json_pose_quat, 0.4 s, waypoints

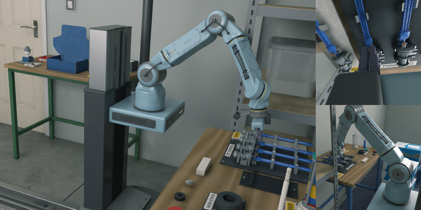R 605 -168 47, 21 0 -98, 0 -100 0, 3. Base. Camera 639 -1493 566, -32 89 -31, 93 36 7
{"arm": {"position": [0.605, -0.168, 0.047], "rotation": [0.000, -0.995, -0.002, -0.104], "gripper": 0.003}, "base": [0.000, 0.000, 0.000]}

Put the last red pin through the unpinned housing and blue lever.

{"arm": {"position": [0.605, -0.168, 0.045], "rotation": [0.002, -0.994, 0.003, -0.106], "gripper": 0.018}}
